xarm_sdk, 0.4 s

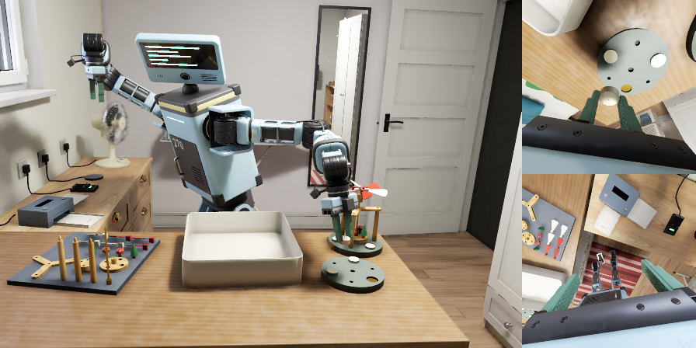R 412 -132 490, 0 0 -100, 0 -100 0, 110. L -36 819 157, 0 30 -96, -100 -2 0, 33. Base. Camera 864 1630 666, -56 -78 -27, -82 58 3
right.set_servo_cartesian([411.9, -132.0, 490.1, -179.9, 0.1, 0.1])
right.set_gripper_position(850)
left.set_servo_cartesian([-36.1, 819.5, 156.6, -180.0, 17.2, -88.9])
left.set_gripper_position(258)
base.move(0.0, 0.0, 0.0)

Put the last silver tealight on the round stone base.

right.set_servo_cartesian([412.0, -131.8, 490.1, -180.0, 0.1, 0.1])
left.set_servo_cartesian([-96.8, 878.5, 98.6, -180.1, 17.2, -86.6])
left.set_gripper_position(228)
base.move(-0.1, -0.1, 0.0)
